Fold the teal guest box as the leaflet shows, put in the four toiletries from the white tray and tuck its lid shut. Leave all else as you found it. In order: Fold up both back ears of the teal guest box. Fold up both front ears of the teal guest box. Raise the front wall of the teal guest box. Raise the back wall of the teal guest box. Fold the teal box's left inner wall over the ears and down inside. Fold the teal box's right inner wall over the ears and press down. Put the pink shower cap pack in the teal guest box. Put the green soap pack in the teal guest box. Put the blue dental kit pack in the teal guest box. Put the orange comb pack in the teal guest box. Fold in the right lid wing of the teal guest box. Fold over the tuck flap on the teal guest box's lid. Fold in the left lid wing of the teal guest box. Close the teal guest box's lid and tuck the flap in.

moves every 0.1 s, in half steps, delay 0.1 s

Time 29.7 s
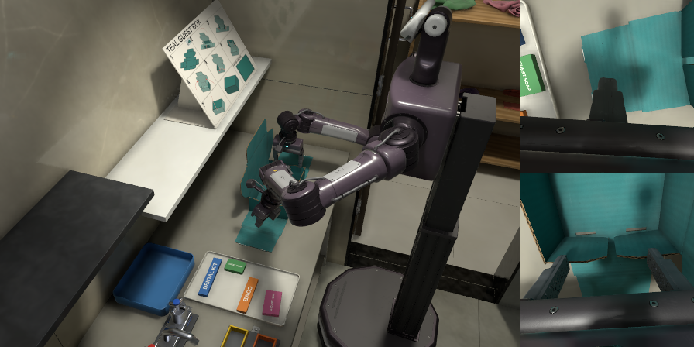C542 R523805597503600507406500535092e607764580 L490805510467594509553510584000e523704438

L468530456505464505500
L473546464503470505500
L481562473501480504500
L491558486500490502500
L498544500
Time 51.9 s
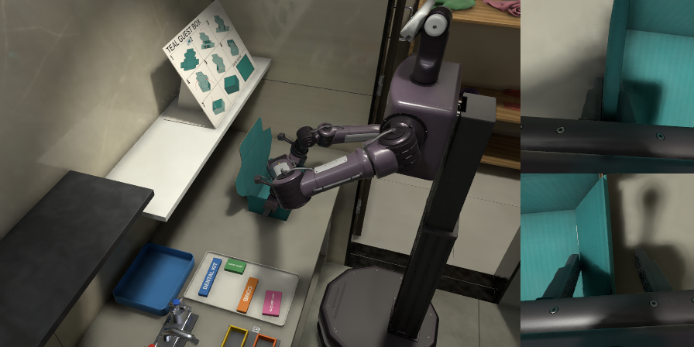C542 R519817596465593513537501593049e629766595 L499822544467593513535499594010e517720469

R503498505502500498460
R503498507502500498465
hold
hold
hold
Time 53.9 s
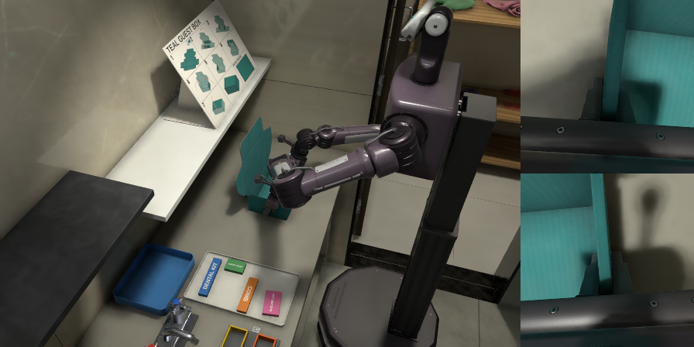C542 R520821598465592515537500593009e629765597 L499822544467593513535499594010e517720469

R500538492
R500544492
R500548492e497498512
R500546492500498502508
R500548492
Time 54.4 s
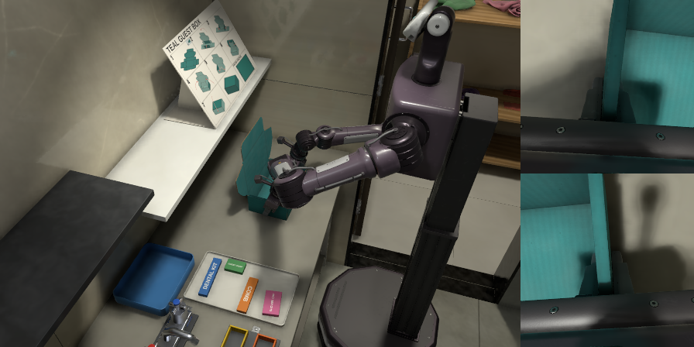C542 R520822598466593514537500593010e627765597 L499822544467593513535499594010e517720469

hold
hold
hold
R499544494
R499532494
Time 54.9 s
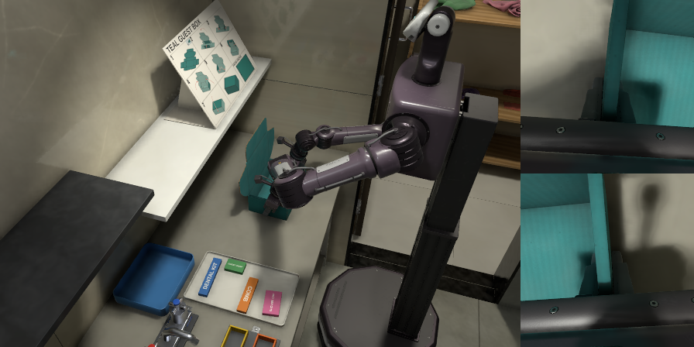C542 R520822598467593513537500593010e627765596 L499822544467593513534499594010e517720469

R499518494
R497514493
hold
hold
R500510492 L502508492
R502506490 L506504491
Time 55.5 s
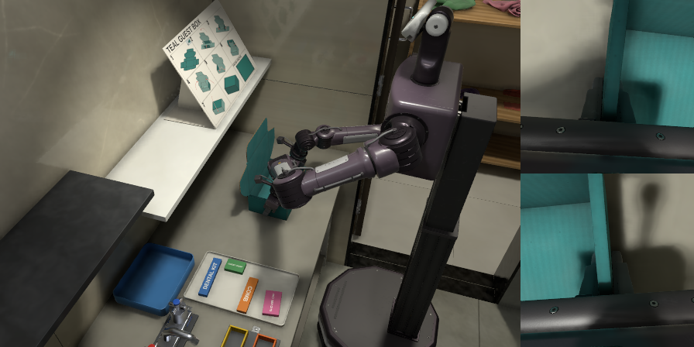C542 R520822598467594513537500593010e628766596 L499822544467593513534499594010e517720468

R508504490 L510504490
R515504487 L517504489
R519506486 L521504488
R519506490 L520504492
R511506494 L513504495
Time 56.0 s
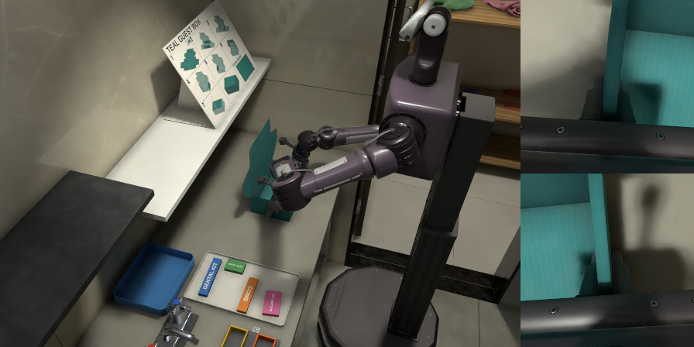C542 R523822596467593513537500593010e631765597 L502822542466593513534500594010e518720466

hold
R503508497502500502500
hold
hold
R502504498501500504540 L504502501502500502540
R502502498501500504540 L504502501502500502540
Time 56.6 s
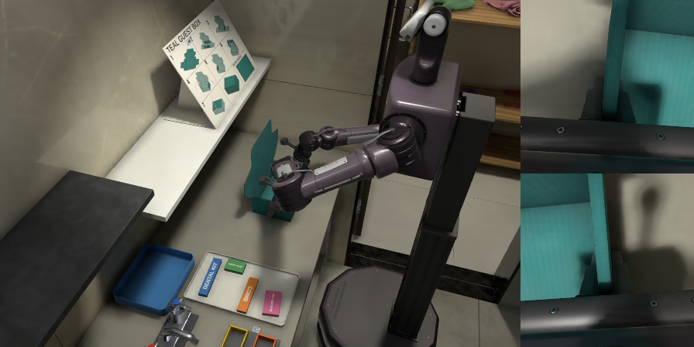C542 R523822596467593513537500593010e632765597 L502822542466593513534500594010e518720466

R502502498501500504540 L504500501500500502540
R502500498502500502540 L504498501500500502540
R502500498502500502540 L502496498500500502540
R502498498502500502540 L502496498500500502539
R502496498502500502540
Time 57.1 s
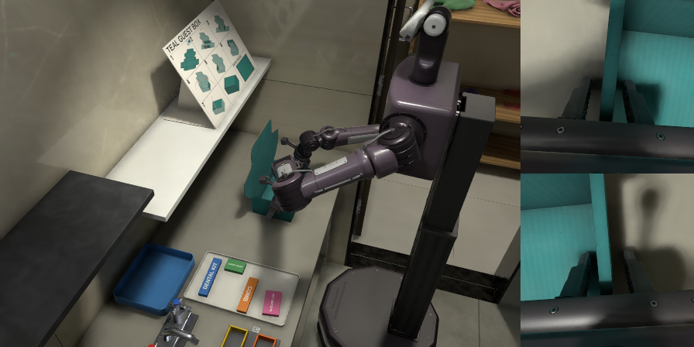C542 R523821596466593514537500593052e632765597 L503821542465593513534500594051e518720466

R502486498500500502540 L502486498
R500448500500500502536 L502450498502500502500e491476492
R502412500 L500416498503500505500e489462485
R507404514 L504404493501504506500e490460479
R514418532500500498500 L509412486499510506500e493464474
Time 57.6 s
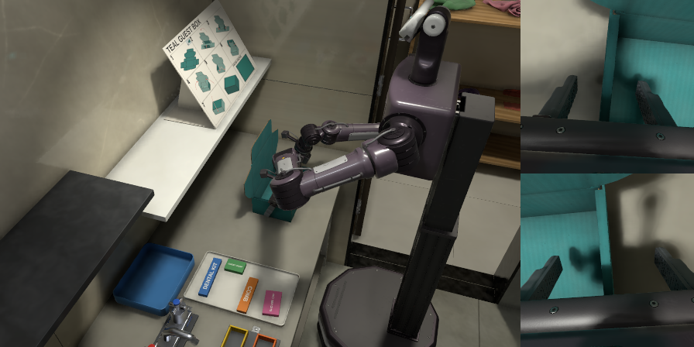C542 R524808596465593514536500593110e633766593 L503808542463592514535500594068e516713462

R524450560 L514446472495520503500e499468467
R534482587498500498500 L517482459492530500500
R538496600499500496500 L520496453490534498500
R534498599499500496500 L521498451488532497500
R501502592498500498500 L523502452488532497500
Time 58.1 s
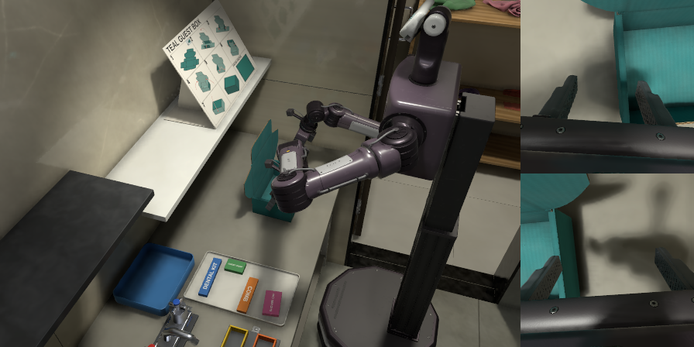C542 R531799617468594513536500593110e630767578 L507798532466592517556506582068e518706450

R464506582497500495500 L521502451490534498500
R432506569497500495500 L518502447490534498500
R413506555497500495500 L515504440488532497500
R408508548495500495500 L511504431489532496500
R413506543495500495500 L505506419489532496500e539476435
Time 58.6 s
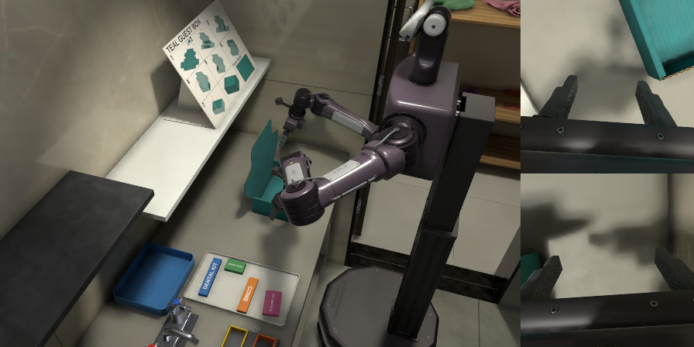C542 R516801636472596508535502593110e606763589 L511799517474595517580512560068e525702434

R449502528 L499510408489530494500
R486498509 L495514401490530492500
L491514398491528494500
L491514398491528494500
L489514399490528492500
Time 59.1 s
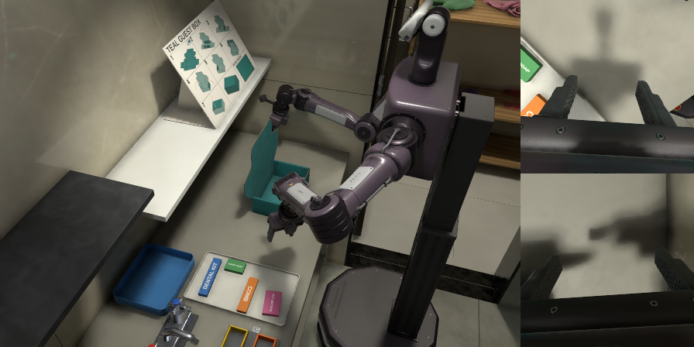C542 R507802641474596507535503593110e599760594 L510802490484598514594510534068e541698416

L486514401488526491500
L486514401489526494500
L489514399489528494500
L491512400489528494500
L490516404489528494500
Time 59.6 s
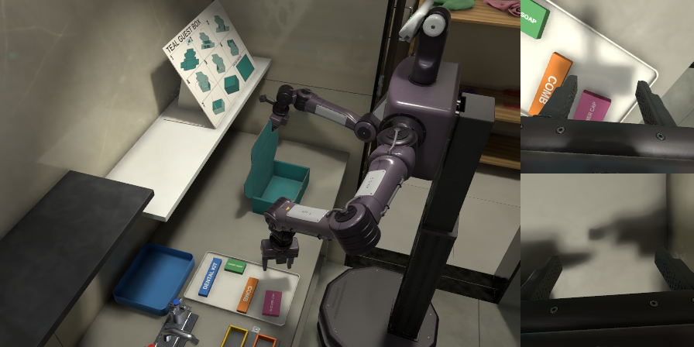C542 R507802641474596507536503593110e599760594 L506806462494600507600505507068e551696409

R502500500 L485530417489530494500
L483538435489530494500
L491526465493520496500
L500508490
hold
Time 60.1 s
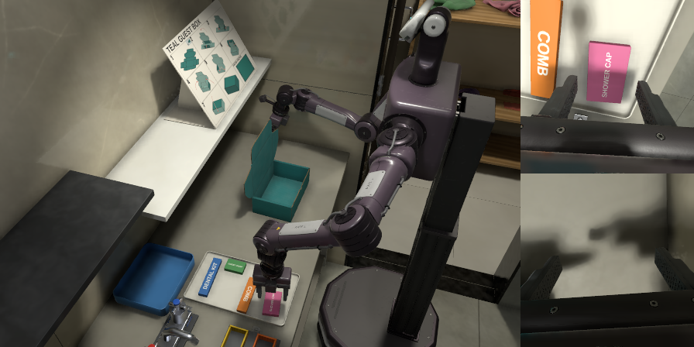C542 R506802641474596507536503593110e599760595 L503814445501600500599499484068e549697411

hold
hold
hold
L501518504
L503536507e470506518
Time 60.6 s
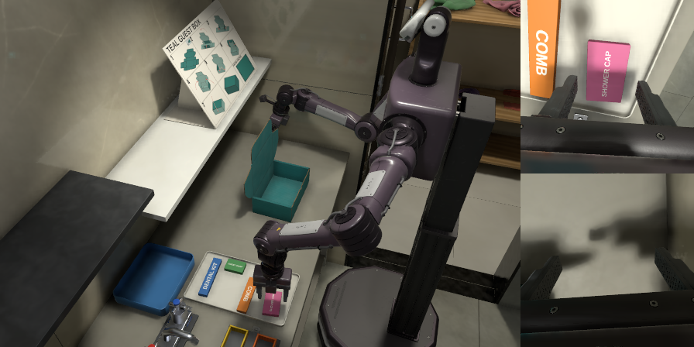C542 R506802641474596507536503593110e599760595 L503814445500600500599500485068e548697411

L503540503500502500500
L500530502
L504518499
L504504501
hold
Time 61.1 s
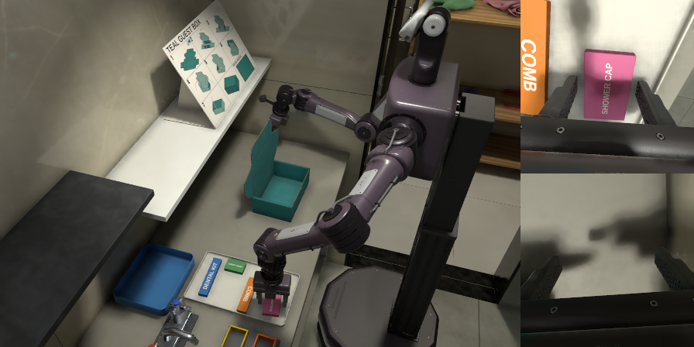C542 R506802641474596507536503593110e599760595 L503823445501600500599499484068e544699414

hold
hold
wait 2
L502496500
hold
hold
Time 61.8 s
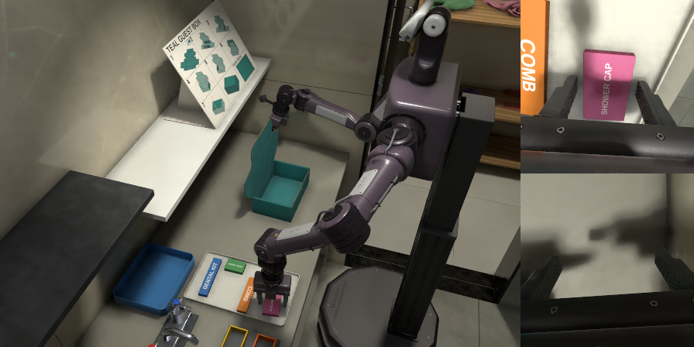C542 R506802641474596507536503593110e599760595 L503822445500600500599500484068e544699414

hold
L502498500500500500480
hold
hold
hold
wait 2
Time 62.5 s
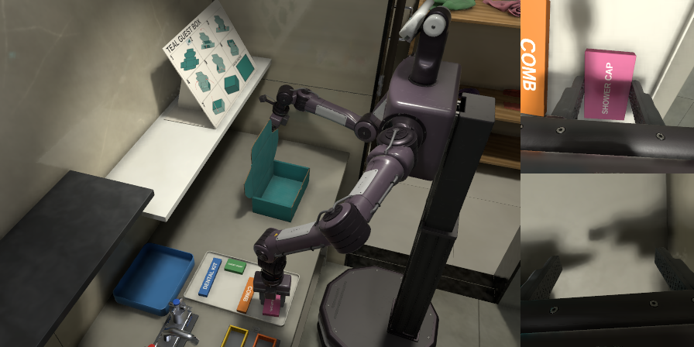C542 R506802641474596507536503593110e599760595 L503822445501600500599499484051e544699414

L503480507
L503446515
L504434540502502502500
L505450573501504504500
L506468595501504504500
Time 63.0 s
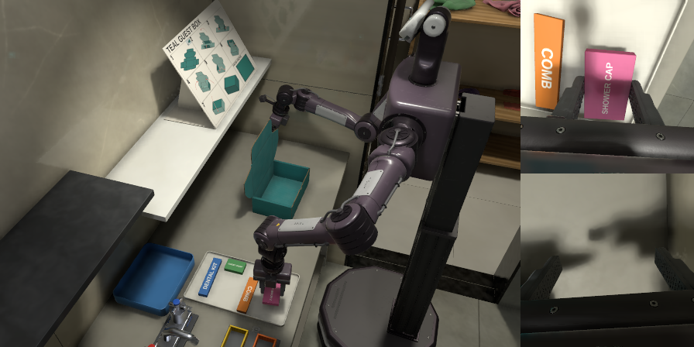C542 R507802641474596507536503593110e599760595 L503811454499600501598501482051e546697412

L504474603501506504500
L504474603501506504500
L507472602501506504500e445498547
L507472602501506504500
L505472601501504504500
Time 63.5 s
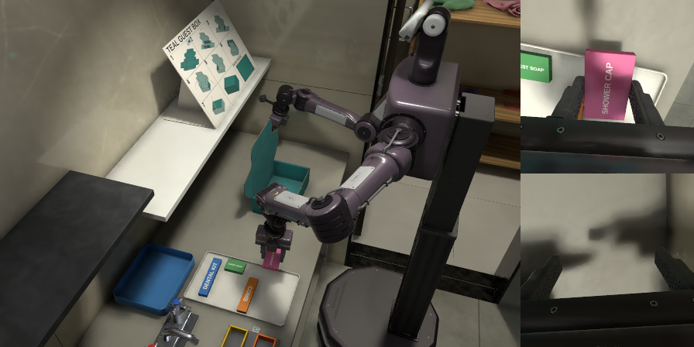C542 R506802641474596507536503593110e599760595 L504804483495600502597506477051e534697423

L505472601501504504500
L505472601501506504500
L507474602502506502500
L511478603502506502500e452498582
L513486601502506502500
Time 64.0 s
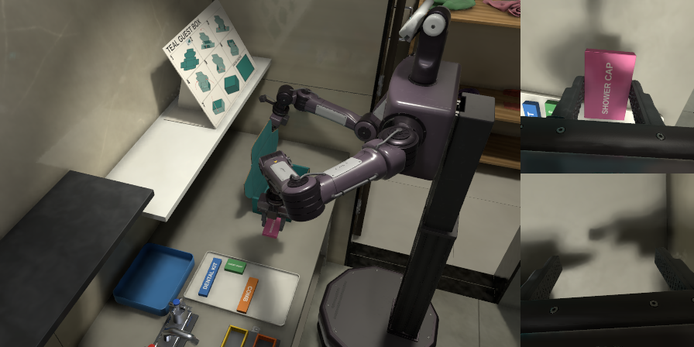C542 R506802641474596507536503593110e599760594 L505798511492600503596509472051e520698442

L515492601500504500500
L519494602498504498500
L519496600498506498500
L521500601498506498500e486508605
L521500603500504498500e493504607
